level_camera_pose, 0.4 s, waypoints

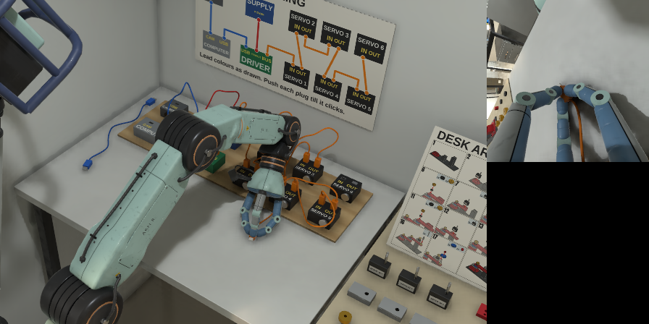R 88 1144 1124, -21 69 -69, 20 72 66, 14, tips 0 -19 148, 12 -5 144, -11 -4 143. Base. Camera 1152, 3 64 77, 100 -5 0
R522786531479569431520572566014t500500500i500500500m500500500 B500500500

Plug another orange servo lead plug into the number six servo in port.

R522781531479569431520572566018t500518489i465494474m533493476
